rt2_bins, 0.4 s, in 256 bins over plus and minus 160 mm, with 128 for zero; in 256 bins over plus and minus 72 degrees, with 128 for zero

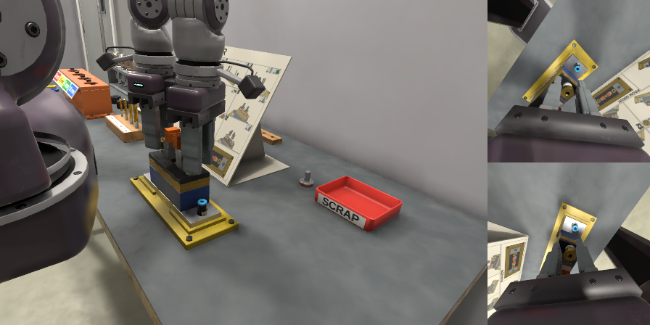R 305 -56 114, 0 1 -100, -83 -56 0, 30. L 291 68 114, -1 1 -100, 82 57 0, 30. Base. Camera 90 -442 317, 57 71 -42, 80 -60 6

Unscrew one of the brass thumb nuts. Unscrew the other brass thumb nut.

0 120 128 128 129 128 40 175 135 129 127 127 128 40 174 128 128 128
